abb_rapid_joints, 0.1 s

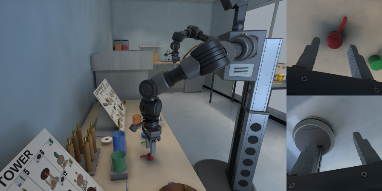R joints 124 44 -121 122 -73 17 156, 451 -311 300, 0 0 -100, 14 -99 0, 64. L joints 84 63 -116 77 -59 4 -41, 466 574 50, 0 0 -100, 55 -84 0, 50. Torso joints 803. Base. Camera 331 1155 486, 26 -92 -29, -96 -27 -1
T_ROB_R: MoveAbsJ [124.3,43.9,-120.5,122.0,-72.6,17.3,156.0], vmax, fine, tool0;
T_ROB_R: g_MoveTo 64.2;
T_ROB_L: MoveAbsJ [83.8,63.1,-116.0,77.2,-58.5,3.8,-40.8], vmax, fine, tool0;
T_ROB_L: g_MoveTo 50.0;
Set_torso [803.1];
Set_base [0.0,0.0,0.0];

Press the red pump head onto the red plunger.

T_ROB_L: MoveAbsJ [80.1,61.6,-116.0,74.6,-55.1,4.0,-41.2], vmax, fine, tool0;
